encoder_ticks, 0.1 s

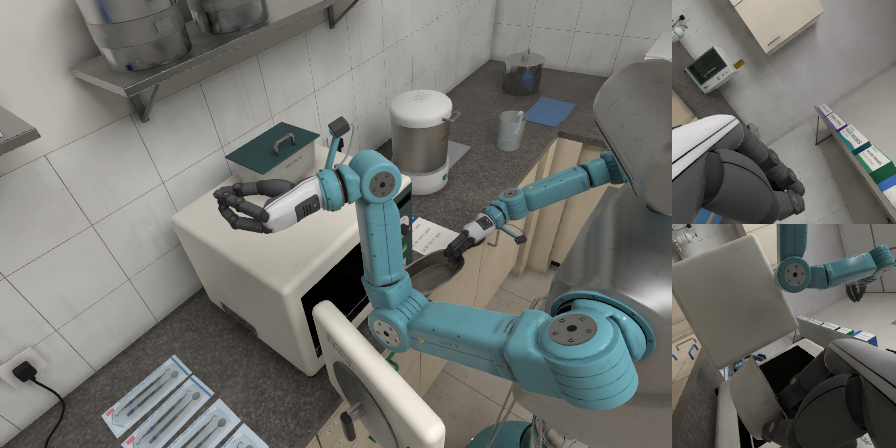R joints 29 58 -61 108 -22 22 50, 396 -107 163, 44 58 -69, 0 76 65, 0, tips 15 37 124, 21 49 125, 5 52 125. L joints 62 2 -7 113 119 92 -69, 511 388 651, 91 40 12, 38 -92 13, 0, tips 15 -41 124, 21 -51 126, 4 -49 125. Torso joints 446. Camera 41 623 1002, 55 -52 -66, -75 -64 -12
2380,2704,1348,3275,1794,2302,2615,0,15,37,124,21,49,125,5,52,125,2754,2076,1970,3330,3404,3092,1259,0,15,-41,124,21,-51,126,4,-49,125,446

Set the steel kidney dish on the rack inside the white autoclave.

2443,2618,1280,3275,1758,2168,2654,0,24,74,104,18,25,112,5,38,116,2753,2076,1970,3331,3404,3092,1258,0,15,-44,124,21,-48,125,4,-49,125,446
